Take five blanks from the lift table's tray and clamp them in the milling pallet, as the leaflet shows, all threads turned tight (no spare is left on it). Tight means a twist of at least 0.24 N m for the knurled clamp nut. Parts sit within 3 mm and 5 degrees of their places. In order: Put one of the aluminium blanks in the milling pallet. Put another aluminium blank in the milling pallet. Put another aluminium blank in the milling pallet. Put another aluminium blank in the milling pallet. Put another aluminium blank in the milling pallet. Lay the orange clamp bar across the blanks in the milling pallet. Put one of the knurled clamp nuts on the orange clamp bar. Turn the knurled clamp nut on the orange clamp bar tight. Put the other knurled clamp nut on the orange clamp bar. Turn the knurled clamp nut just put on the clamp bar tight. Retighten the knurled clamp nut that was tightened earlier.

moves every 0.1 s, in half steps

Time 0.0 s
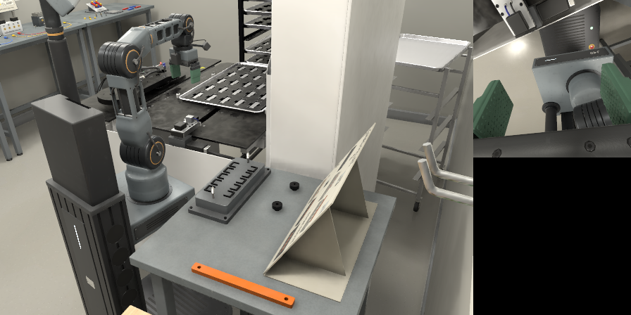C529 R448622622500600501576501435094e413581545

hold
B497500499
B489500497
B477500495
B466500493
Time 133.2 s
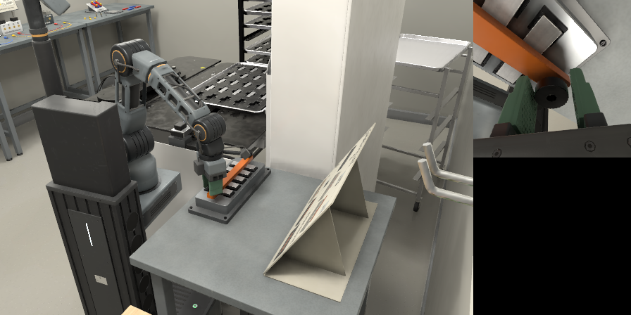C529 R477667506500600500551500414038e418583556

R500500500502394501500
R500500500500394500500
R500500500500396500500
R500500500500396500500
R500500500500420500500
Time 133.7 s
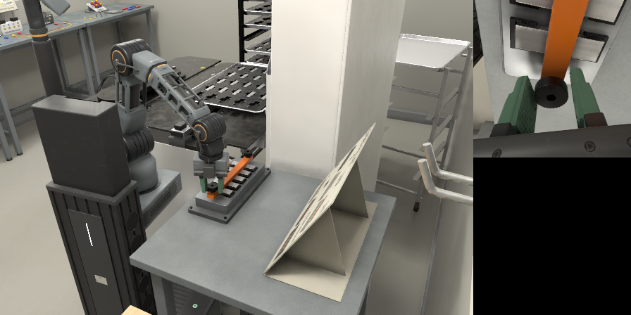C529 R477668506500600500600500496038e419583556

R500500500500462500500
hold
hold
R500500500500502500482
hold
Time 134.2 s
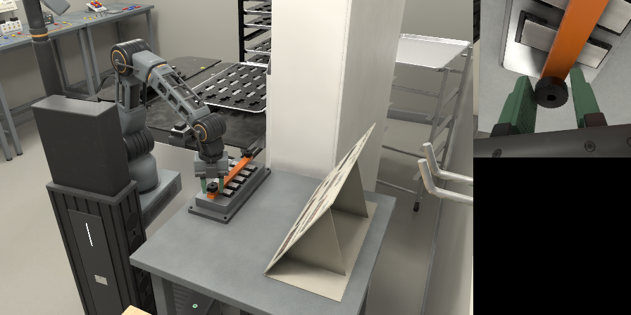C529 R477668506500600500600500505037e419583556

hold
hold
hold
hold
R502500501500524500500
R502500501500566500500
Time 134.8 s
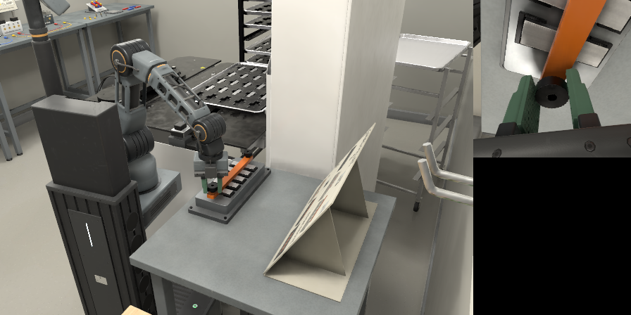C529 R477668506500600500600500497031e419583556

R502500501500596500500
R502500501500606500500
R502500501498606499500
R502500501498606499500
R502498501498606499500
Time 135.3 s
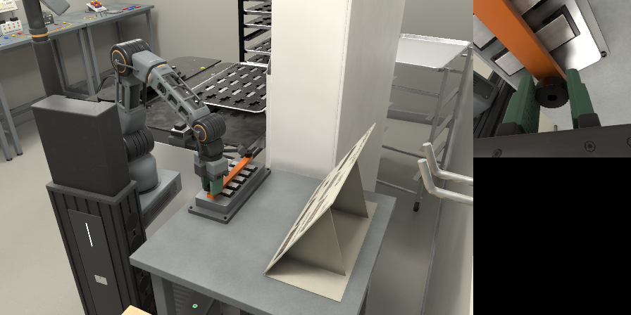C529 R477668506500600500555500416031e419583556

R503498499498608499500
R503498499498608499500
R503498499498606499500
R503498499498606499500
R503498499498606499500
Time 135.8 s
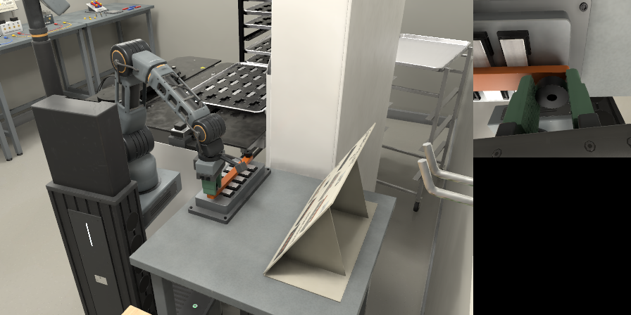C529 R477668506500600501458501409031e419583556

R503498499497606501500
R503498499497608501500
R503498499497608501500
R503498499497606501500
R501498498497606501500
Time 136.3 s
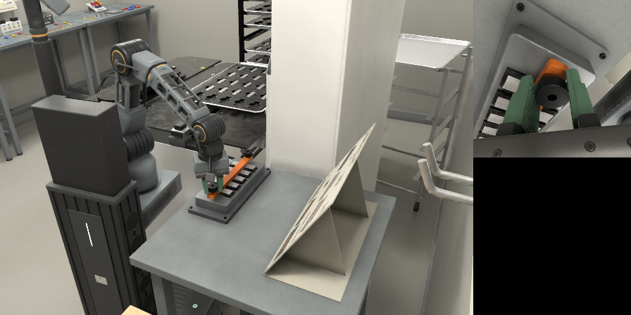C529 R477668506500600501401501488031e419583556

R501498498497606501500
R501498498497606501500
R501498498499606502500
R501498498499606502500
R501498498499606502500
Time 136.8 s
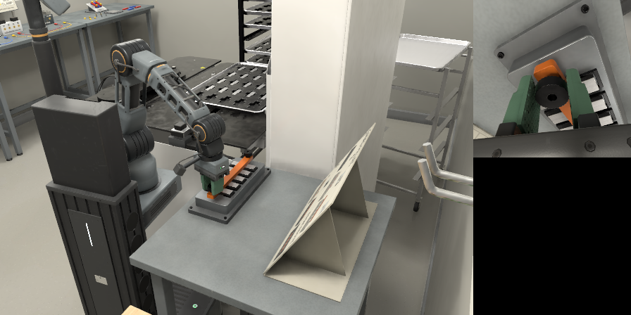C529 R477668506501600500437500578031e418583556

R501498498499606502500
R501498498499606502500
R500498500500604500500
R500498500500604500500
R500498500500582500500
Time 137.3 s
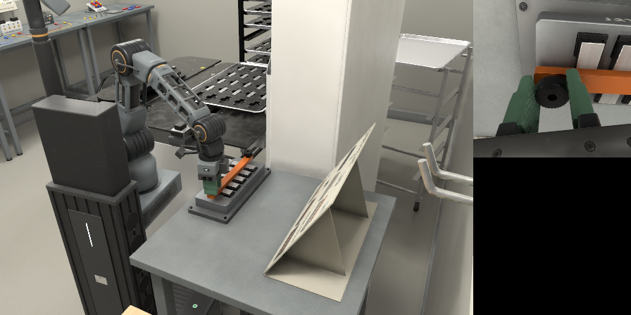C529 R477668506500600500533500594031e419583556

R500498500500540500500
hold
hold
R500498500500500500510
R500498500500500500507
hold
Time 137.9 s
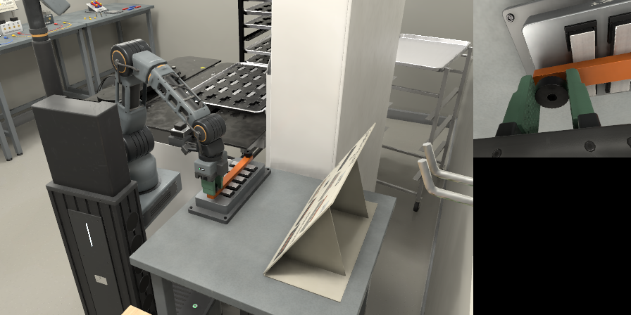C529 R477668506500600500549500587031e419583556

hold
R500500500500492500500
R500500500500454500500
R500500500500414500500
R500500500500398500500
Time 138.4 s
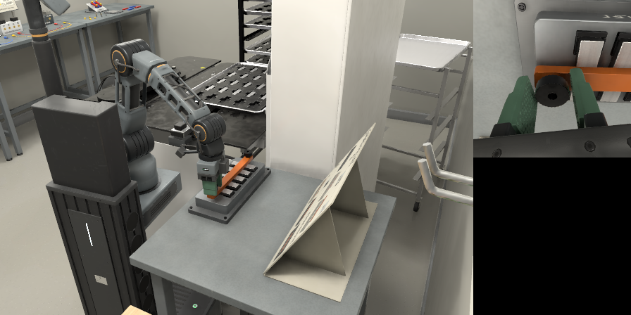C529 R477668506500600500516500599038e419583556

R500500500500396500500
R500500500500396500500
R500500500502394501500
R500500500502394501500
R500500500500394500500
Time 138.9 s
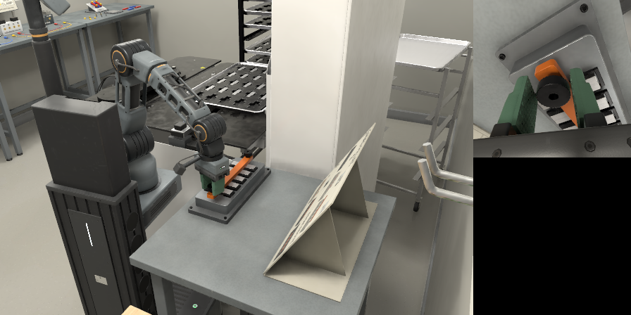C529 R477668506500600500425500566038e419583556

R499500502500396500500
R499500502500396500500
R500500500502394501500
R500498500502394501500
R501500498500396500500
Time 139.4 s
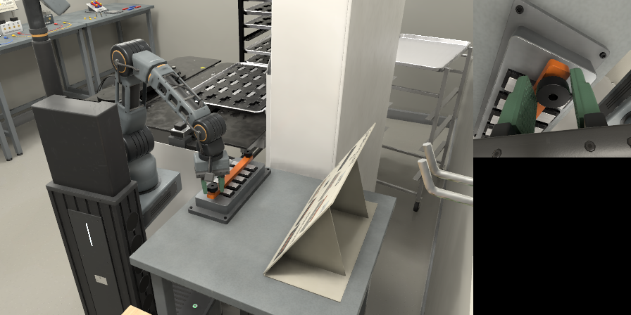C529 R477667506500600500404500471038e419583556

R500500500500396500500
R500500500502394501500
R500500500502394501500
R500500500500396500500
R500500500500396500500
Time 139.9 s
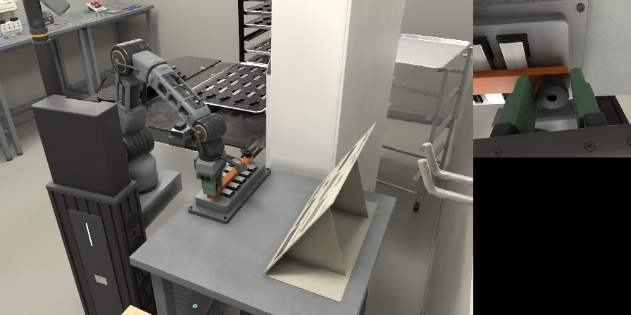C529 R477668506500600500474500404038e419583556

R500500500500394500500
R500500500502394501500
R500500500502396501500
R500500500500396500500
R500500500501394498500
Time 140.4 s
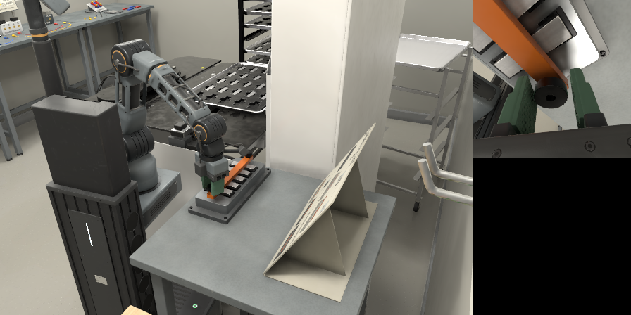C529 R477668506500600500568500426038e419583556

R499498502500394500500
R500500500500396500500
R500500500500402500500
R500500500500440500500
R500500500500480500500
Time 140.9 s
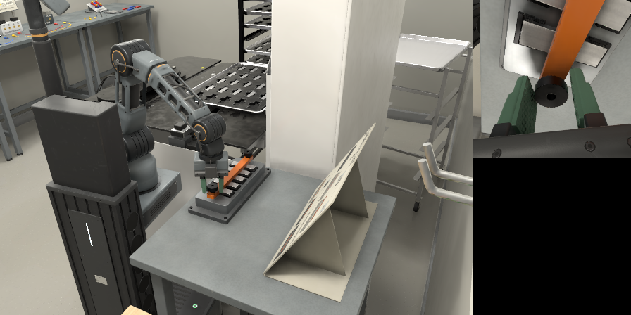C529 R477668506500600500600500504038e419583556

hold
R500500500500500500482
hold
hold
hold
hold
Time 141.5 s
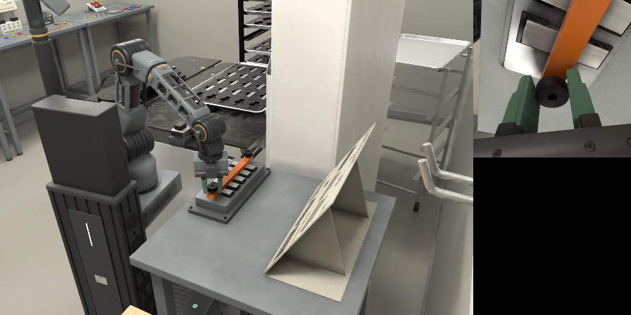C529 R477668506500600500600500506032e419583556

hold
R500498500500508500500
R500498500500546500500
R500498500500586500500
R502498501500602500500
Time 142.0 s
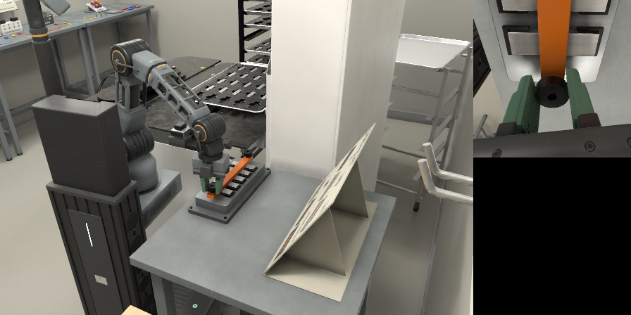C529 R477668506500600500593500462031e419583556

R502498501500604500500
R503498499498604499500
R503498499498606499500
R503498499498606499500
R503498499498606499500
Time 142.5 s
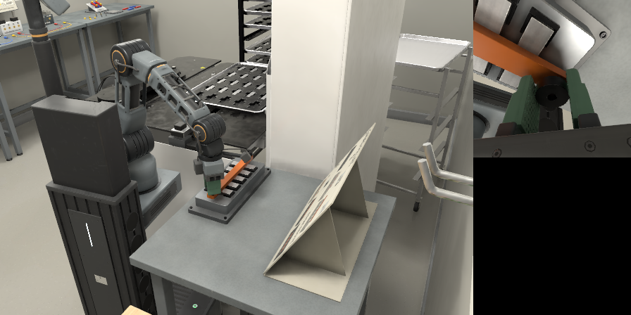C529 R477668506500600501517501401031e419583556

R503498499498606499500
R503498499498604499500
R503498499497604501500
R503498499497606501500
R503498499497606501500
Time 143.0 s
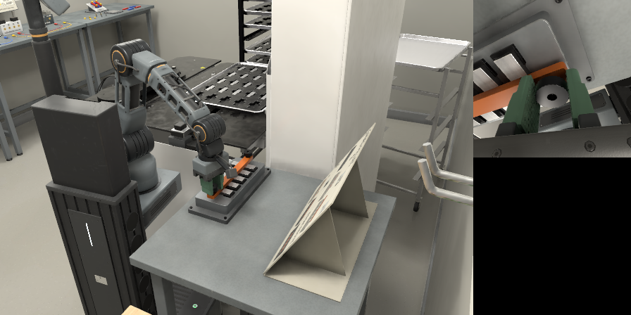C529 R477668506500600501425501433031e419583556

R501498498497604501500
R501498498497604501500
R501498498497606501500
R501498498497606501500
R501498498497604501500
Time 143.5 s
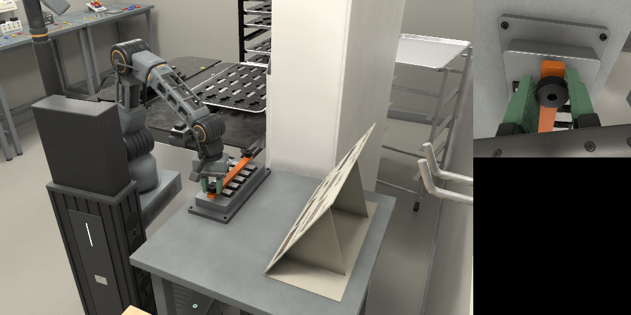C529 R477668506501600501404501528031e418583556

R501498498499604502500
R501498498499606502500
R501498498499606502500
R501498498499606502500
R501498498499604502500
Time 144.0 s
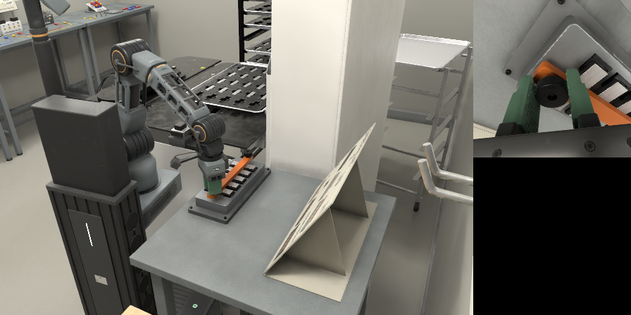C529 R477668506500600500473500596031e418583556

R501498498499604502500
R501498498500606500500
R501498498500598500500
R500498500500560500500
R500498500500520500500
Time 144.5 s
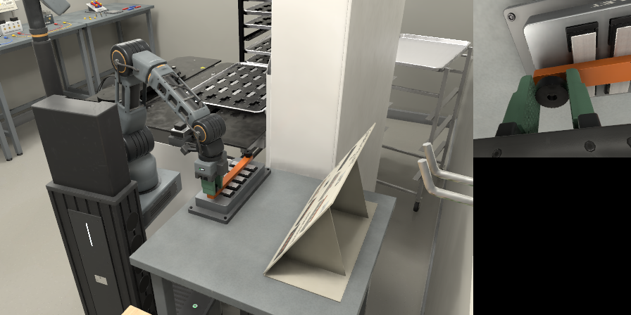C529 R477668506500600500548500588031e419583556

hold
hold
R501496498500500500510
R501496498500500500507
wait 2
R499500502
hold
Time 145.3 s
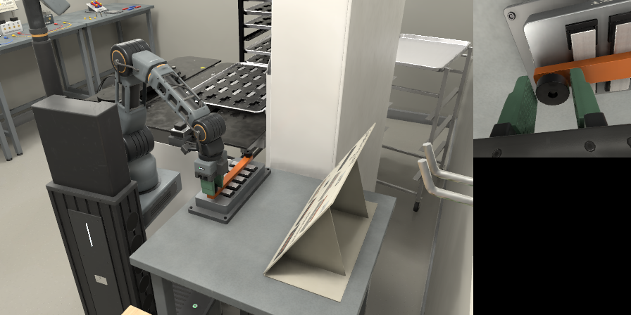C529 R477667506500600500548500588038e419583556

R500502500500476500500
R500500500500432500500
R500500500500404500500
R500500500500396500500
R500500500500396500500
